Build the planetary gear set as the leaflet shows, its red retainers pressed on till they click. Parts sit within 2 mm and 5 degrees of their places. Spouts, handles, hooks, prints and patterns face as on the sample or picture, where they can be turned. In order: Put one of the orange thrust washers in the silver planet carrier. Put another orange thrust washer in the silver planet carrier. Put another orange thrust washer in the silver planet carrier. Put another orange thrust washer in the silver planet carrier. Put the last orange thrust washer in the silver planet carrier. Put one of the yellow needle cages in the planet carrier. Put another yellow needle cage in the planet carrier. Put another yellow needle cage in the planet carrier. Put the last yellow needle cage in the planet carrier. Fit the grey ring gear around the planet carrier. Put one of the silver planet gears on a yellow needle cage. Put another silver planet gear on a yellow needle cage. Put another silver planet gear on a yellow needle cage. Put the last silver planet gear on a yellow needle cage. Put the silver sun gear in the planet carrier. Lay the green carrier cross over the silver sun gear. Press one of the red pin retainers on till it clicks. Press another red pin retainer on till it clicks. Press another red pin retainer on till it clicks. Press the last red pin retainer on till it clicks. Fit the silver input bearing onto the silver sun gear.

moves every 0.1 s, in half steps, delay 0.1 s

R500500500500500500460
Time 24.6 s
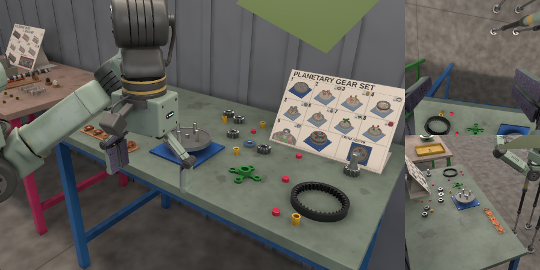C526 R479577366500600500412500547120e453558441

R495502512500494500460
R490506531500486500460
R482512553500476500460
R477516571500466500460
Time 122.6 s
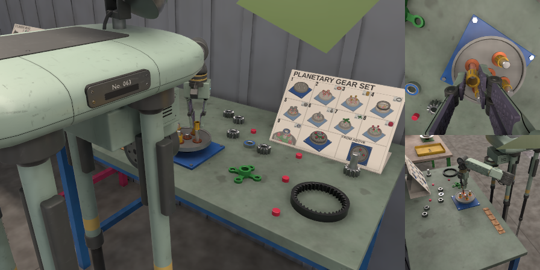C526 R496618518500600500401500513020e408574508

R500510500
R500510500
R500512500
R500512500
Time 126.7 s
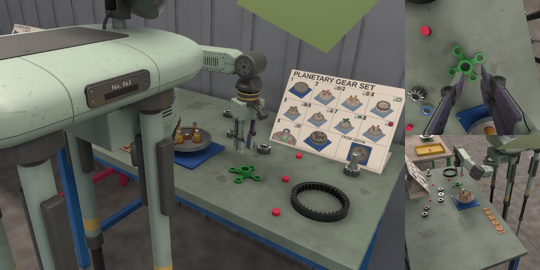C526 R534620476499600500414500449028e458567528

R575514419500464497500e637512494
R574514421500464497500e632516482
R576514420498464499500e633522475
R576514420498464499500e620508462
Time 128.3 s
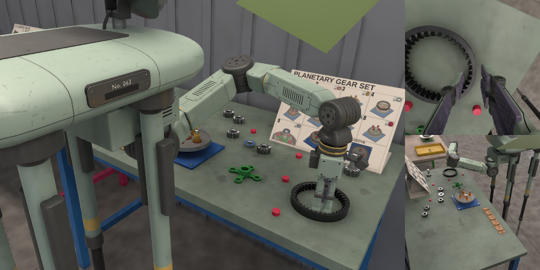C526 R578635429500600500470500405028e529572505

hold
R500502500
R497512500500504500500
R494524501500508500500
R496534502499508502500
R499536502499506502500
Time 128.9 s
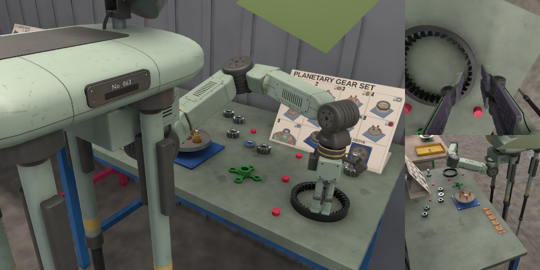C526 R577637429500600500468500405028e529573505

R499532502500504500500
R498524499
R498512499
hold
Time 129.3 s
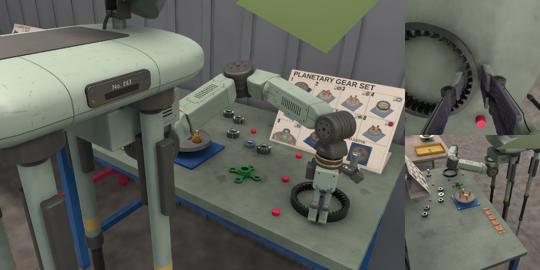C526 R577644429500600500465500406028e530577506

hold
R502500501500500500472
hold
R500500500
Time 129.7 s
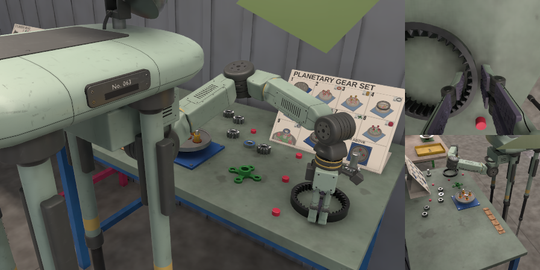C526 R577644429500600500465500406026e530577506

hold
hold
hold
hold
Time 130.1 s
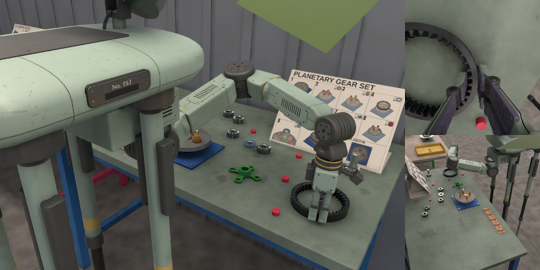C526 R577644429500600500465500407016e530577506

hold
R500496500499500502500
R500490500495500503500
R500482503488500505500
R502474504482500506500
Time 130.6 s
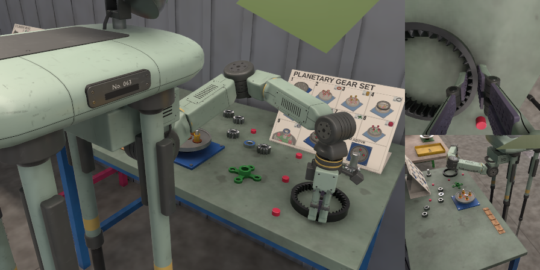C526 R577643430499600498464497407016e529578507

R504464508474498510500
R507454514469498513500
R507450519466500513500
R508452522466500513500
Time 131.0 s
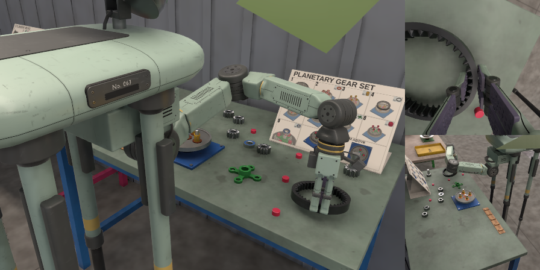C526 R578637431493598481466480408016e525582512

R508454522466500513500
R510454526466500513500
R510458529466500513500
R511460530467500512500
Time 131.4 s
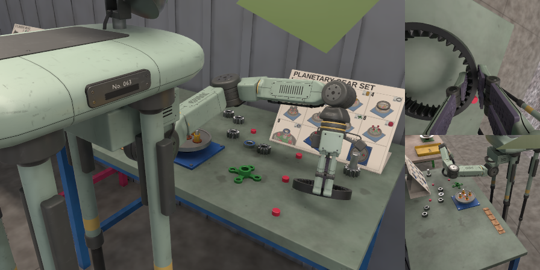C526 R580627436483588456469453417016e521591518

R512464533467500512500
R513468534466500513500
R515470538466500513500
R513470537466500513500
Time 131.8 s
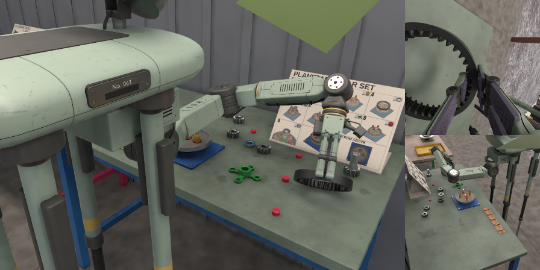C526 R582620443476573436474431432016e519600520

R513468531473500511500
R509464523480500509500
R505472512489500504500
hold
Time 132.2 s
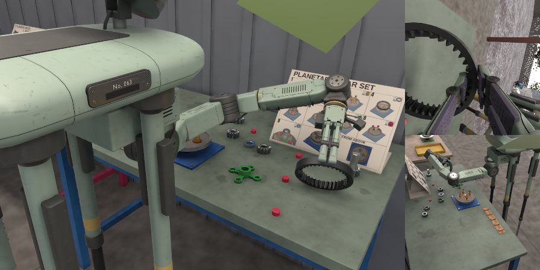C526 R585614450470555422481416448016e520606520

R499494502
hold
R499490502
R498476506501494498500
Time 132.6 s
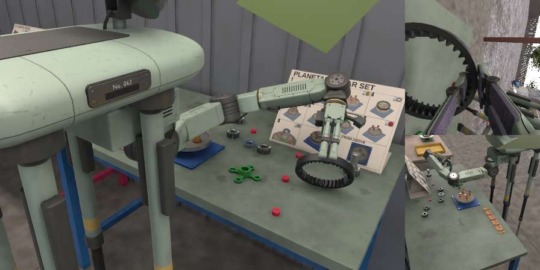C526 R585613450470553421481415450016e520606520

R496458515501488498500
R487440541501480498500
R479436566503474500500
R473440589503468500500
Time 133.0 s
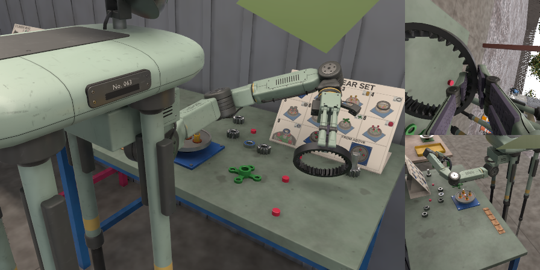C526 R583604456479554418487416448016e515603523

R471448595500468500500
R469454599500468500500
R468458601500468500500
R469458599501468498500
